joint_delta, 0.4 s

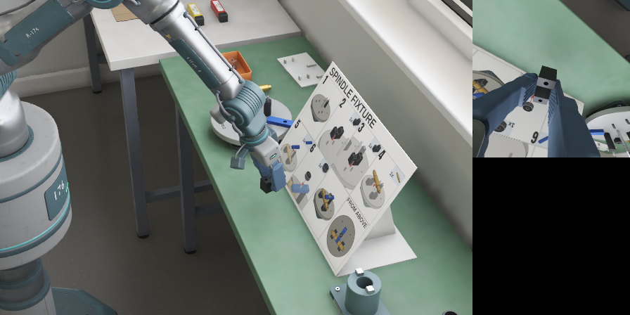R joints 3 44 97 28 28 -67, 667 20 81, 24 21 -95, -66 76 0, 24. Torso joints 178. Base. Camera 756 -1378 1235, -9 78 -62, 99 12 0

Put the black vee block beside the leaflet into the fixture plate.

R383450574447432722476 B500500500
